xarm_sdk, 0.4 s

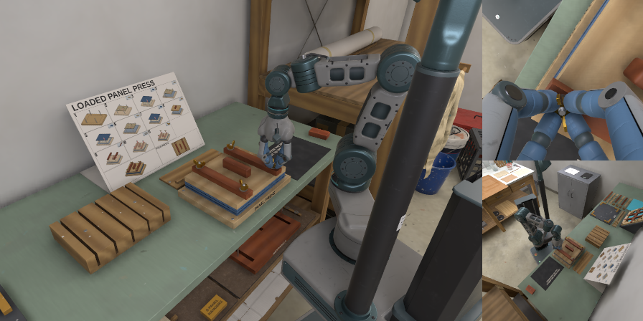R 386 36 107, 0 -1 -100, 100 9 0, 12, tips 0 -16 156, 15 0 156, 0 15 157, -15 0 157. Base. Camera -270 623 666, 69 -49 -54, -56 -82 2
arm.set_servo_cartesian([385.5, 36.5, 107.0, -179.9, 0.4, 95.0])
arm.set_gripper_position(64)
arm.move_thumb(0.0, -15.9, 156.4)
arm.move_index(14.8, 0.0, 156.1)
arm.move_middle(0.0, 15.1, 157.0)
arm.move_ring(-15.2, 0.0, 157.1)
base.move(0.0, 0.0, 0.0)

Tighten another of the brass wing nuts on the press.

arm.set_servo_cartesian([384.3, 37.5, 124.6, -179.7, 0.4, 103.9])
arm.set_gripper_position(117)
arm.move_thumb(0.0, -21.6, 156.6)
arm.move_index(19.8, 0.0, 155.7)
arm.move_middle(0.0, 20.9, 157.3)
arm.move_ring(-20.7, 0.0, 156.7)
base.move(-0.1, 0.0, 0.0)
